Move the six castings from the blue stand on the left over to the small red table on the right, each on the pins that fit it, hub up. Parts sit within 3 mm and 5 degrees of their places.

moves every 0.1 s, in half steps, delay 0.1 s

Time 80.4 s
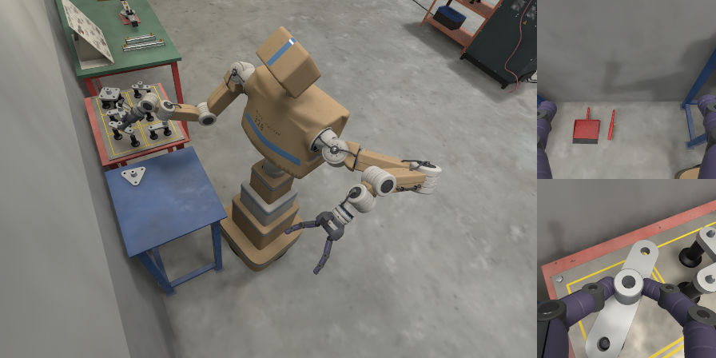C555 R345761493426567500499500600018t500484645i500518646e447747510 L545701321436563455447507584126t500575646i500426647e640666373

hold
R502500501
R502504501
R501506503
R501506503
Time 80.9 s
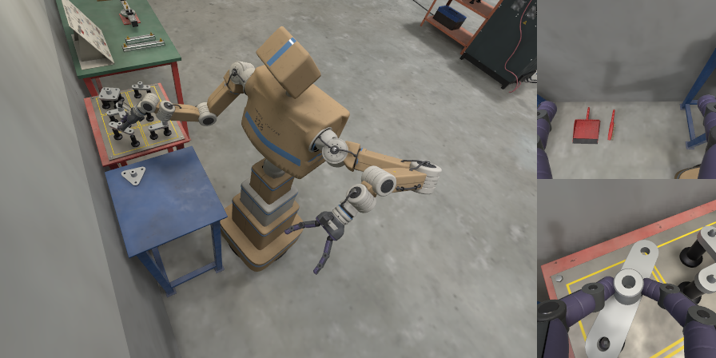C555 R345763493426567500499500600018t500484645i500518646e447748510 L545701321436563455447507584126t500575646i500426647e640666373

R502508501
R502508501
R502508501
R501508503
R501506503
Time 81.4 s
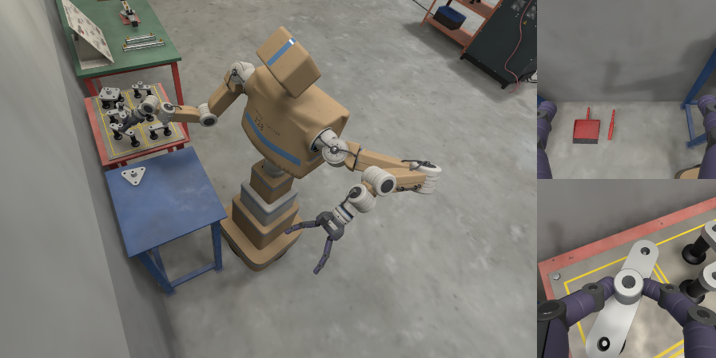C555 R345766493426568500499500600018t500484645i500518646e449748509 L545701321436563455447507584126t500575646i500426647e640666373

R502506501
R502508501
R501508503
R501508503
R502508501
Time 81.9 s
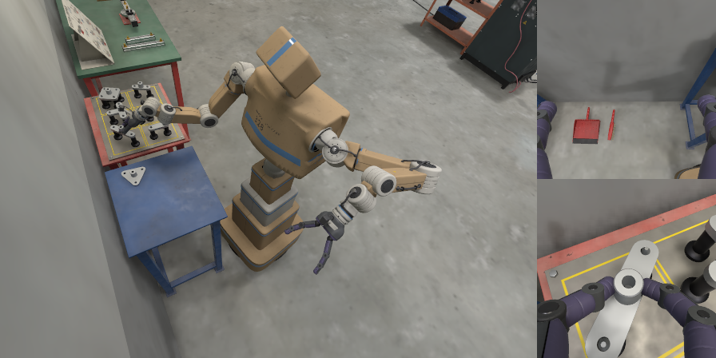C555 R345768493426567500499500600018t500484645i500518646e450749508 L545701321436563455447507584126t500575646i500426647e640666373

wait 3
Rt500511496i500483494
R501500503t500499500i500499500
Rt500498500i500502500
R502494501t500496500i500504500
R503474499t500489500i500510500
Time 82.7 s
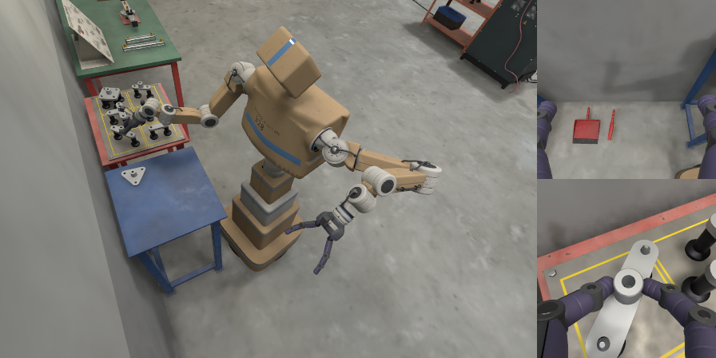C555 R345769493426567500499500600022t500482646i500521646e450749508 L545701321436563455447507584126t500575646i500426647e640666373

R505454494500498500500t500484500i500516500
R519452467500494500500t500488500i500511500
R534458436501490498500i500505500e487492513
R547474411501488498500
R553492399499486497500
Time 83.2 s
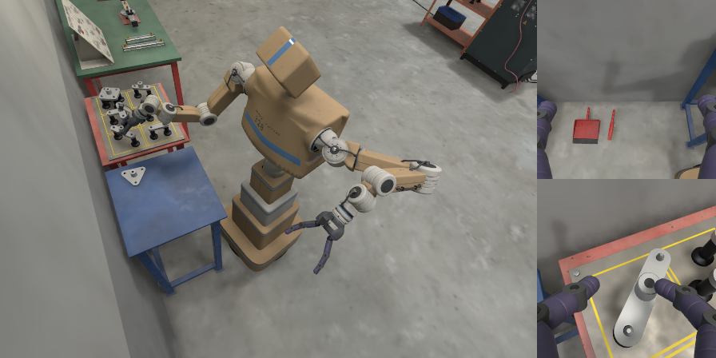C555 R350759482426568496494499600051t500466646i500534646e446747511 L545701321436563455447507584126t500575646i500426647e640666373

R555498394500484496500
R555500394500484496500
R555512395499484497500
R555526400499484497500
R546544418499486497500
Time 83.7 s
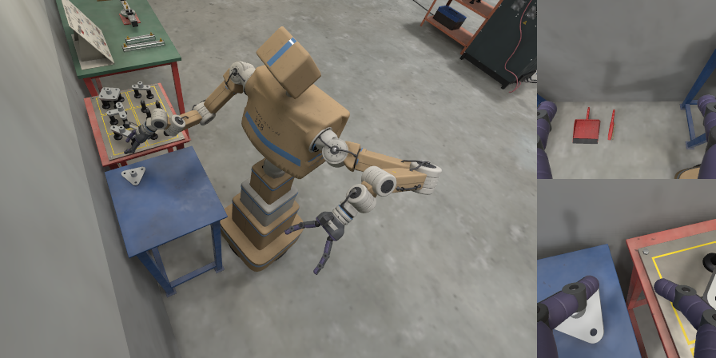C555 R366761453429569486480499598050t500466646i500534646e445745505 L545701321436563455447507584126t500575646i500426647e640666373

R531558442499490497500
R519558467e536520478
R510546489498498499500e526514493
R504526500
hold
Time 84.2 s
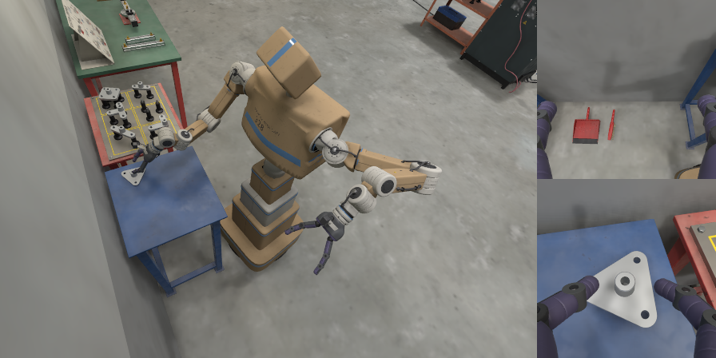C555 R372775441431571482474499597050t500466646i500534646e453749500 L545701321436563455447507584126t500575646i500426647e640666373

hold
hold
R493512501t500504500i500495500
R487528500
R485536499t500504500
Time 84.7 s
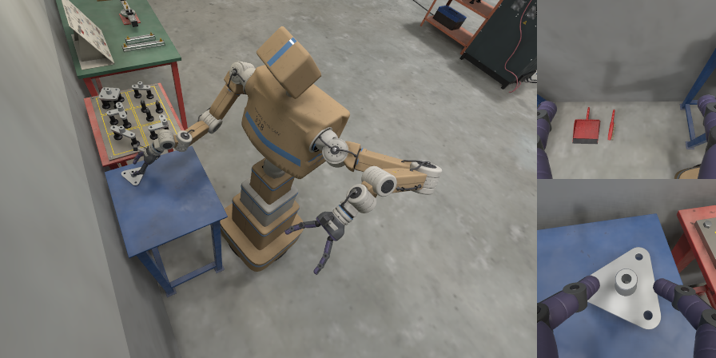C555 R371778441432571482474500597045t500469646i500531646e454750499 L545701321436563455447507584126t500575646i500426647e640666373

R485536499t500504500i500495500
R488532501t500504500i500495500
R492524503t500504500
R497512501t500504500i500496500
R499502502t500504500i500496500
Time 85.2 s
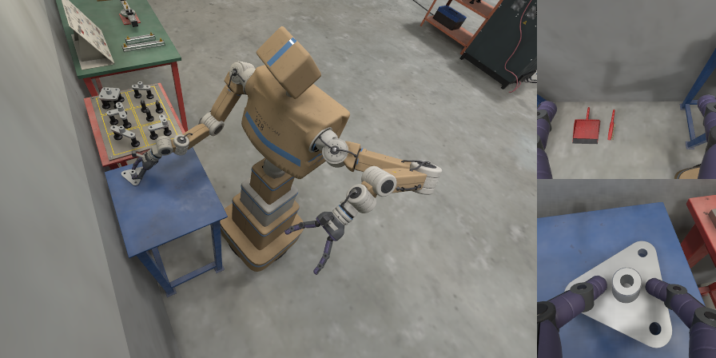C555 R368786440431571482474500597033t500475646i500525646e456750496 L545701321436563455447507584126t500575646i500426647e640666373

Rt500504500i500496500
Rt500504500i500496500
Rt500504500i500496500
Rt500504500i500496500
Rt500499500i500499500
Rt500508497i500486495
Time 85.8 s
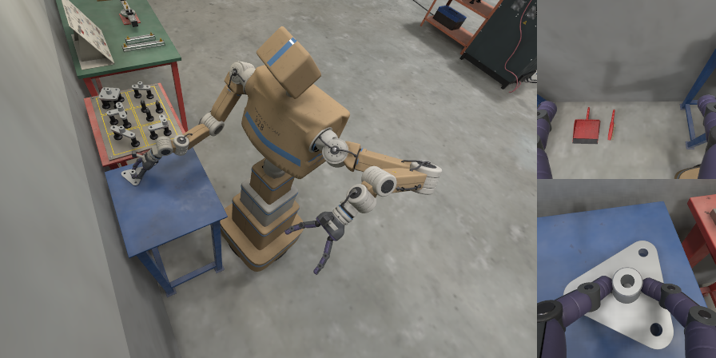C555 R368787440431570482474500597023t500480646i500520647e456750496 L545701321436563455447507584126t500575646i500426647e640666373

Rt500518492i500473487
Rt500525488i500465481
R501496503
Rt500524489
R501492503i500466482
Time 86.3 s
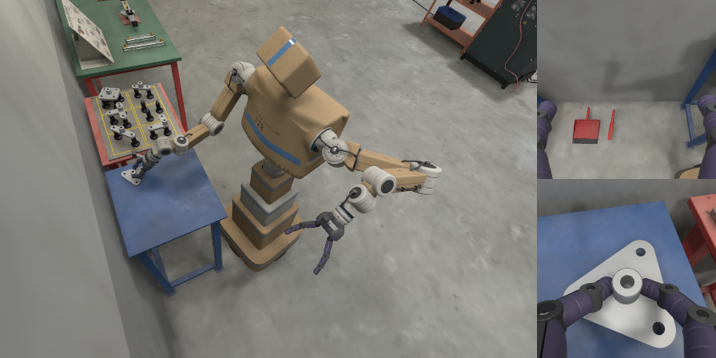C555 R368787440431571482474500597018t500482645i500518645e456750496 L545701321436563455447507584126t500575646i500426647e640666373

R501476503
R501454503
R499430506
R499410511
R498396526500502500500
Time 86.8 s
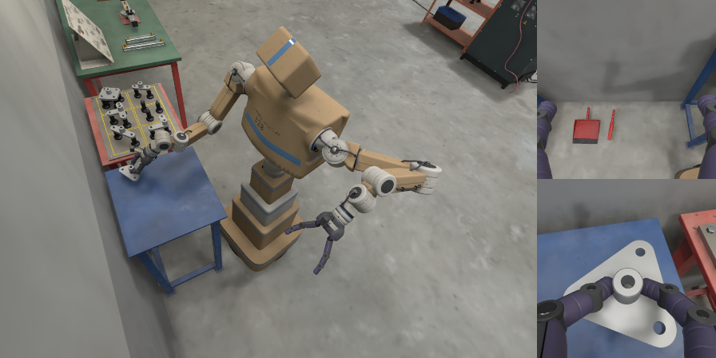C555 R368772441431570482474500597018t500483645i500518646e452748498 L545701321436563455447507584126t500575646i500426647e640666373

R499396547500506500500
R498410575500508500500
R499438600500510500500
R498468615501512498500
R496484625501514498500
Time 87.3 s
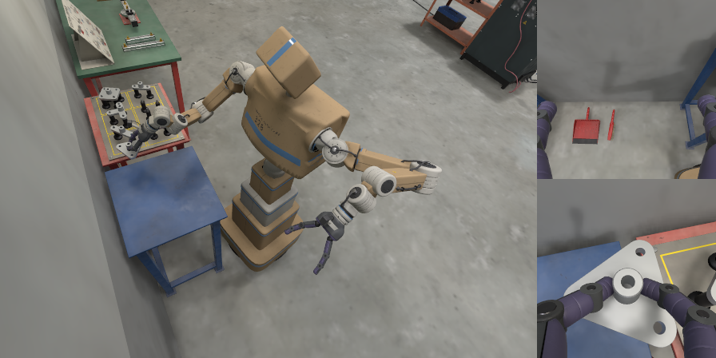C555 R367753462430570487481500598018t500483645i500518646e442743514 L545701321436563455447507585126t500575646i500426647e640666373

R496496623500514500500
R497498626500514500500
R499498627501516498500e535520547
R498498624503516499500e534518535
R496498628502514501500e532518521
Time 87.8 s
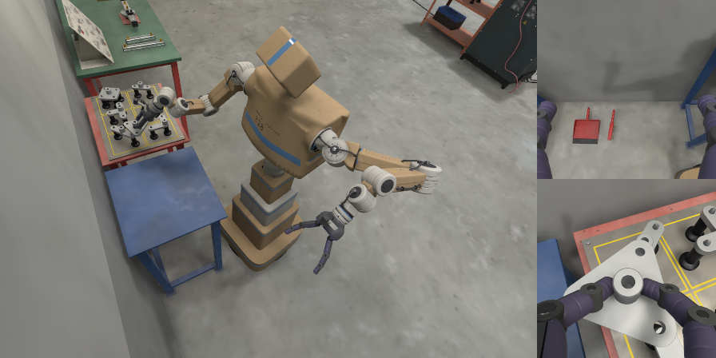C555 R366753496430571495493500600018t500483645i500518646e450749528 L545701321436563455447507585126t500575646i500426647e640666373

R496496623502514501500e526516506
R497496622502516501500e519512498
R497498626502516501500e510508489
R499500627502514501500
R499504623503514499500
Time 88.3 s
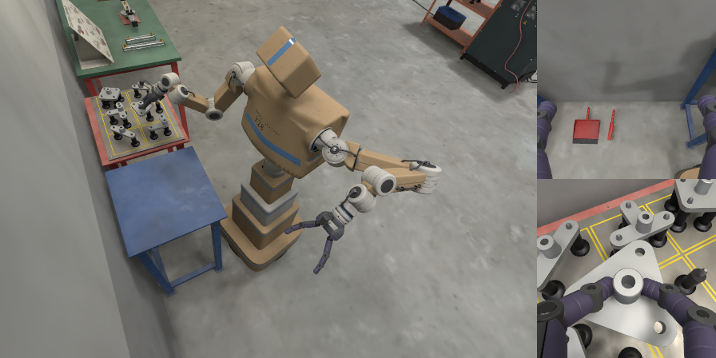C555 R364753530429570503505500600018t500483645i500518646e455752523 L545701321436563455447507584126t500575646i500426647e640666373

R498516602503514499500
R500530580502510501500
R502538550502506501500
R502536519
R501520507
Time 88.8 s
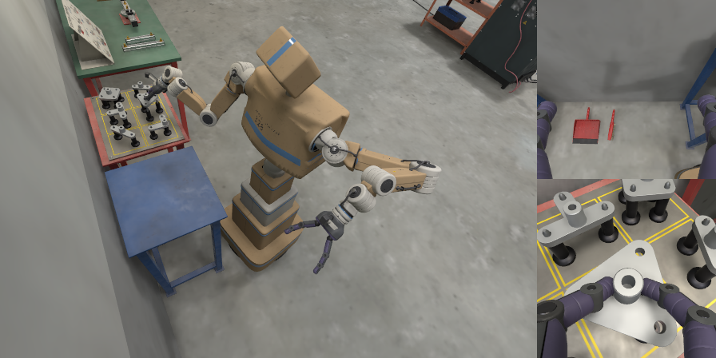C555 R364761547429570508512500599018t500483645i500518646e452751510 L545701321436563455447507584126t500575646i500426647e640666373

R501504503
R504498502500502500500
R502498501
R501498503500502500500
R500500500503506499500
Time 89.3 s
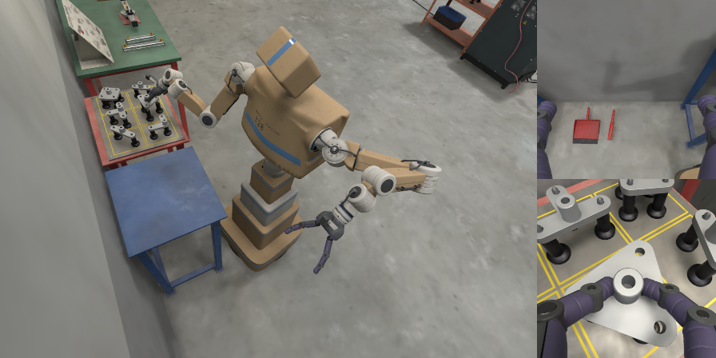C555 R364762547430570510513500599018t500483645i500518646e452751510 L545701321436563455447507584126t500575646i500426647e640666373

R501504498504508500500
R503506499
R503506499
R502508501
R502508501
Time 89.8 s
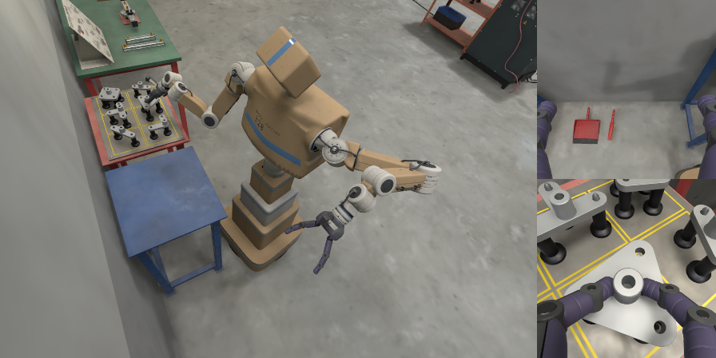C555 R364765547430570513517498599018t500483645i500518646e454752509 L545701321436563455447507584126t500575646i500426647e640666373

R502506501
R502508501
R502508501
R501506503
R502506501
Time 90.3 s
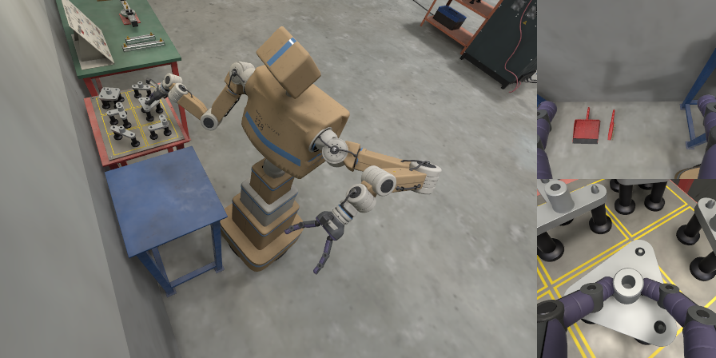C555 R363768547430570513517498599018t500483645i500518646e454751506 L545701321436563455447507584126t500575646i500426647e640666373

R504508502
R502508501
R502506501
R502506501
R501498503500500500500
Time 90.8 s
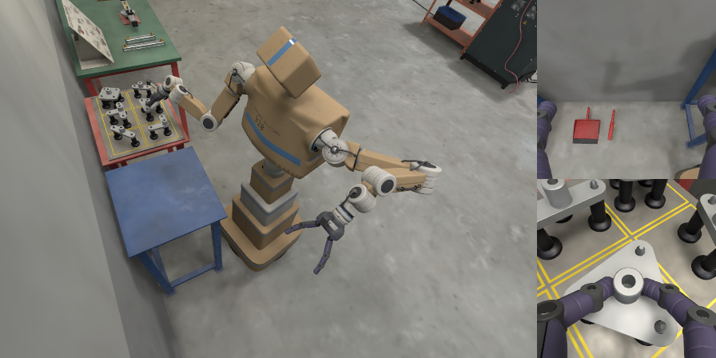C555 R364769547430570514517497599018t500483645i500518646e454751503 L545701321436562455447507584126t500575646i500426647e640666373

Rt500521490i500465481
hold
hold
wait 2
R502498501498500499500t500521491i500466482
R501498503t500510496i500483493
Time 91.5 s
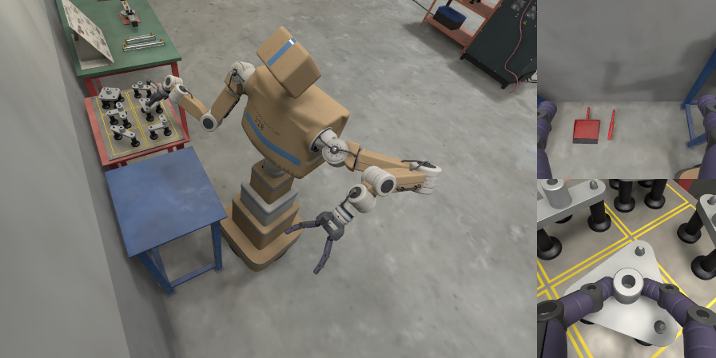C555 R364769547430570513517498599018t500483645i500518646e454751504 L545701321436563455447507584126t500575646i500426647e640666373

R501498503t500499500i500500501
R501496503t500498500i500502500
R501492503t500496500i500504500
R501476503t500488500i500512499
R501458503t500474501i500525500
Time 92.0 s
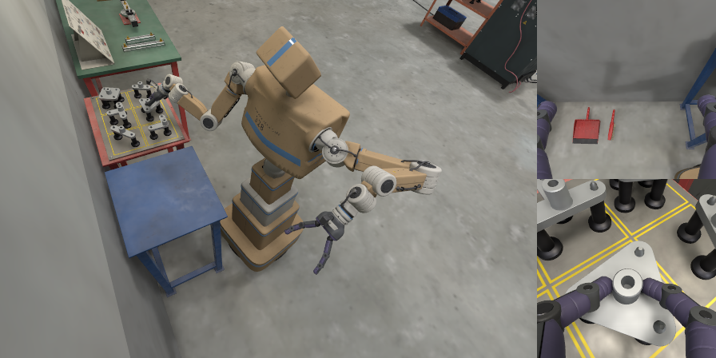C555 R364767547430570513517498599029t500477645i500523646e454751506 L545701321436563455447507584126t500575646i500426647e640666373

R503438504t500475501i500525500
R505428503i500517500
R509426500
R515432501
R521450499
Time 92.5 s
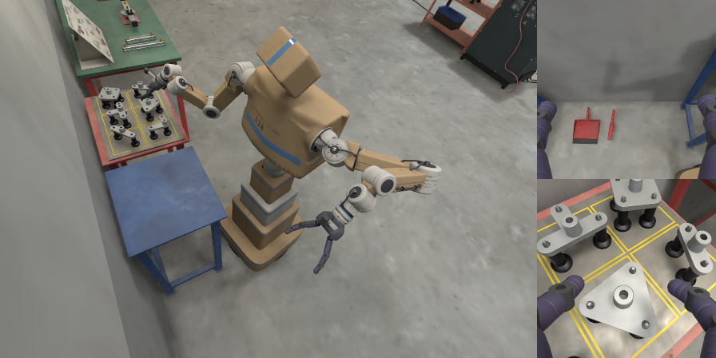C555 R366749547430570514517497598078t500452646i500547646e453750533 L545701321436562455447507585126t500575646i500426647e640666373

R523468498
R515482501
R506492501
R502498501
hold
hold
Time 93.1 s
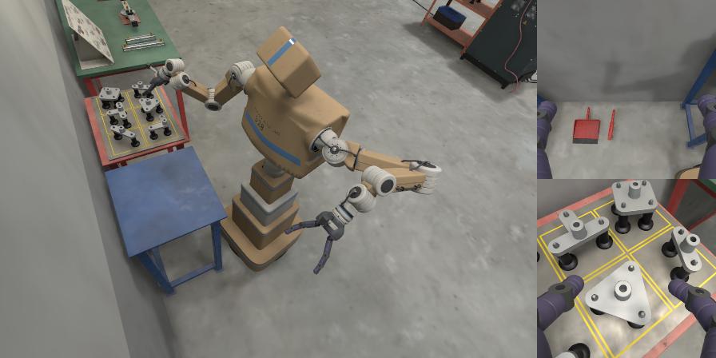C555 R369746547430570513517498599078t500452646i500547646e454748538 L545701321436563455447507584126t500575646i500426647e640666373

hold
R504498502
hold
hold
hold
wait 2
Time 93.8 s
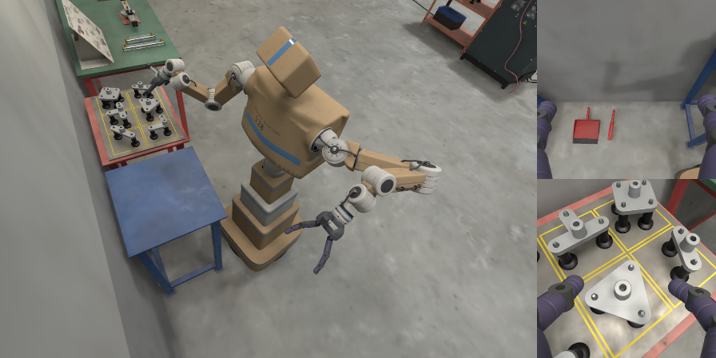C555 R369746547430570513517498599078t500452646i500547646e454748539 L545701321436563455447507584126t500575646i500426647e640666373

hold
hold
hold
hold
hold
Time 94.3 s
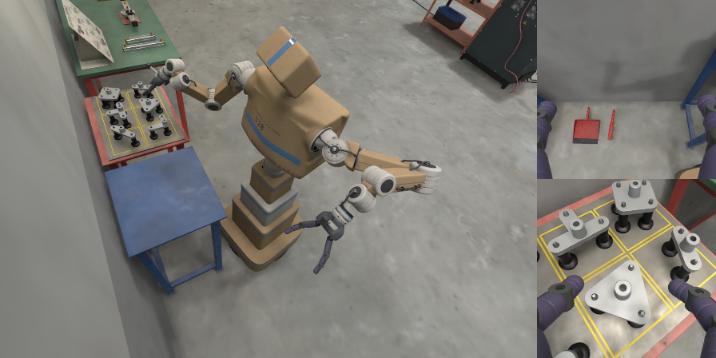C555 R369746547430570513517498599078t500452646i500547646e454748539 L545701321436563455447507584126t500575646i500426647e640666373

done
